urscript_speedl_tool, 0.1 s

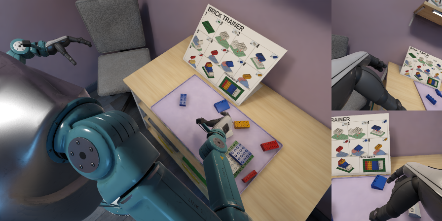R 169 659 312, -23 72 65, 94 -1 34, 52, tips 15 1 125, 15 93 126, 6 43 74. L -409 528 585, 85 41 -33, -39 8 -92, 96, tips 15 12 123, 21 -106 124, 4 -106 125. Base. Camera 748, -5 88 47, 100 5 0

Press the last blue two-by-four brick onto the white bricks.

speedl(in_tool([0.072, 0.000, 0.069, 0.49, 0.00, -0.50]), a=5) # right
rq_move(115) # right
set_thumb([0.000, 0.000, 0.000]) # right
set_index([0.000, 0.000, 0.000]) # right
set_middle([0.000, 0.000, 0.000]) # right
speedl(in_tool([0.000, 0.000, 0.000, 0.00, 0.00, 0.00]), a=5) # left
rq_move(0) # left
set_thumb([0.000, 0.000, 0.000]) # left
set_index([0.000, 0.000, 0.000]) # left
set_middle([0.000, 0.000, 0.000]) # left
set_base([0.000, 0.000, 0.00])
